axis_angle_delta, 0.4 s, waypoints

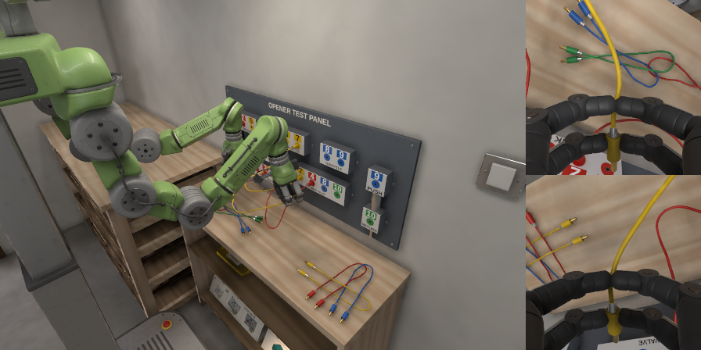R 527 -315 206, 14 -15 -98, 35 93 -9, 0, tips 18 -8 130, 18 5 131, -18 11 129, -18 -12 129. L 537 -24 189, 3 2 -100, -44 90 0, 0, tips 18 7 131, 18 -5 131, -18 -11 129, -18 12 129. Base. Camera -58 -906 805, 54 67 -51, 75 -65 -6

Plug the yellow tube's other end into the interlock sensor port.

right position: 2.5 3.9 9.5; rotation: -0.09 0.06 0.99 17.8; thumb: 0.0 1.0 -0.7; index: 0.0 -1.5 -1.1; middle: 0.0 -1.4 -0.8; ring: 0.0 1.4 -0.8
left position: 4.1 0.3 1.3; rotation: 0.02 -0.08 -1.00 19.4; thumb: 0.0 -1.0 -0.7; index: 0.0 1.7 -1.1; middle: 0.0 1.4 -0.8; ring: 0.0 -1.4 -0.8
base: 0.0 0.0 0.0
